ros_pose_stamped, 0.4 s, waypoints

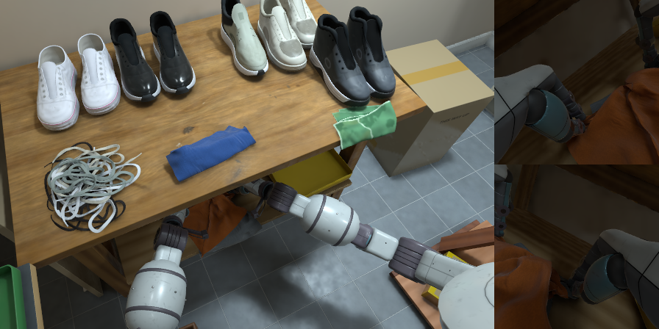R 939 97 383, 37 25 -89, 89 16 42, 0, tips 20 53 153, 30 63 155, 6 60 154. L 937 300 398, 36 -11 -93, -89 27 -38, 0, tips 22 -47 154, 30 -64 155, 6 -61 153. Base. Camera 342 345 1495, 50 -25 -83, -43 -90 1
right_pose: {position: {x: 0.9386, y: 0.0968, z: 0.3832}, orientation: {x: 0.611, y: 0.758, z: 0.219, w: 0.071}}
right_gripper: {position: 0.0000}
right_thumb: {thumb_x: 0.0197, thumb_y: 0.0525, thumb_z: 0.1525}
right_index: {index_x: 0.0297, index_y: 0.0626, index_z: 0.1548}
right_middle: {middle_x: 0.0056, middle_y: 0.0603, middle_z: 0.1539}
left_pose: {position: {x: 0.9373, y: 0.3002, z: 0.3980}, orientation: {x: -0.585, y: 0.788, z: -0.154, w: 0.116}}
left_gripper: {position: 0.0000}
left_thumb: {thumb_x: 0.0217, thumb_y: -0.0467, thumb_z: 0.1535}
left_index: {index_x: 0.0305, index_y: -0.0638, index_z: 0.1553}
left_middle: {middle_x: 0.0065, middle_y: -0.0608, middle_z: 0.1532}
base: {forward: 0.0000, left: 0.0000, turn_left: 0.000}

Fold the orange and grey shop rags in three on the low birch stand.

right_pose: {position: {x: 0.9388, y: 0.0953, z: 0.3794}, orientation: {x: 0.611, y: 0.758, z: 0.217, w: 0.071}}
right_thumb: {thumb_x: 0.0227, thumb_y: 0.0680, thumb_z: 0.1467}
right_index: {index_x: 0.0288, index_y: 0.0496, index_z: 0.1502}
right_middle: {middle_x: 0.0064, middle_y: 0.0568, middle_z: 0.1523}
left_pose: {position: {x: 0.9389, y: 0.3091, z: 0.3983}, orientation: {x: -0.587, y: 0.785, z: -0.157, w: 0.117}}
left_thumb: {thumb_x: 0.0246, thumb_y: -0.0749, thumb_z: 0.1421}
left_index: {index_x: 0.0285, index_y: -0.0432, index_z: 0.1464}
left_middle: {middle_x: 0.0068, middle_y: -0.0542, middle_z: 0.1498}
